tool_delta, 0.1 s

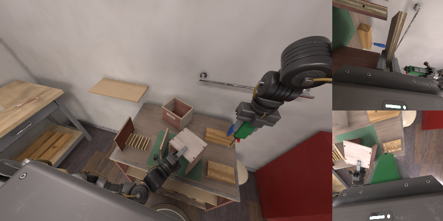R 302 401 274, 0 100 1, 96 1 -29, 42. L 99 606 291, 73 0 69, 0 -100 0, 11. Base. Camera 805, 0 73 69, 100 0 0

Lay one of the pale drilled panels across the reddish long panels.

R500500499500500500490 L500493498499499500489 B500500500
